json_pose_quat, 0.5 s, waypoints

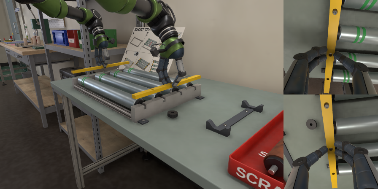R 525 -127 912, 0 0 -100, 1 100 0, 14, tips 0 -15 144, 12 16 146, -12 15 146. L 527 340 913, 0 0 -100, -1 -100 0, 14, tips 0 15 144, 12 -16 146, -12 -16 146. Base. Camera 16 -572 1111, 61 72 -34, 76 -65 -3
{"right": {"position": [0.525, -0.127, 0.912], "rotation": [0.000, 0.003, 1.000, 0.000], "gripper": 0.014, "thumb": [0.000, -0.015, 0.144], "index": [0.012, 0.016, 0.146], "middle": [-0.012, 0.015, 0.146]}, "left": {"position": [0.527, 0.340, 0.913], "rotation": [0.001, 1.000, -0.003, -0.002], "gripper": 0.014, "thumb": [0.000, 0.015, 0.144], "index": [0.012, -0.016, 0.146], "middle": [-0.012, -0.016, 0.146]}, "base": [0.000, 0.000, 0.000]}

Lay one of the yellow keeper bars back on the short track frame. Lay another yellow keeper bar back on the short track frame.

{"right": {"position": [0.525, -0.128, 0.904], "rotation": [-0.003, -0.001, 1.000, 0.015], "gripper": 0.000, "thumb": [0.000, -0.002, 0.138], "index": [0.012, 0.005, 0.141], "middle": [-0.012, 0.003, 0.141]}, "left": {"position": [0.531, 0.340, 0.905], "rotation": [-0.018, 1.000, -0.003, -0.001], "gripper": 0.000, "thumb": [0.000, 0.001, 0.139], "index": [0.012, -0.004, 0.142], "middle": [-0.012, -0.004, 0.142]}}
